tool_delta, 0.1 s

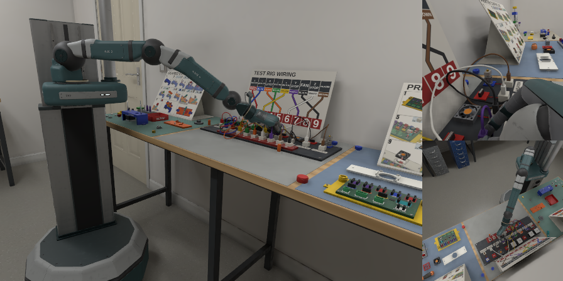R 283 252 1055, 55 69 47, 68 -4 -73, 0, tips 16 37 125, 16 57 126, 6 45 63. Base. Camera 297, 1 27 96, 100 -3 0

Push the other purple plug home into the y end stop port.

R494499506501500500500t503528487i505471486m500500501 B500500500
